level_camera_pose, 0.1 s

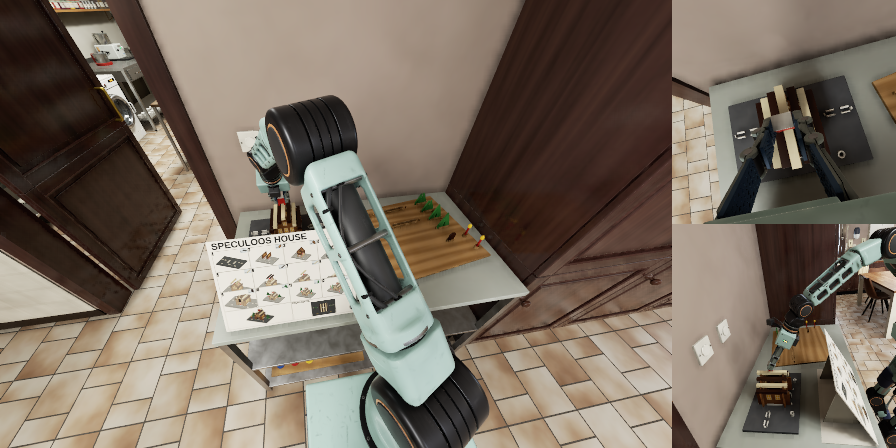R -211 528 680, -9 87 49, 99 0 17, 26. Base. Camera 743, 0 70 72, 100 0 0
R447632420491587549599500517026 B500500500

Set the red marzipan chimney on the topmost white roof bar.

R448634420491587549599501517024
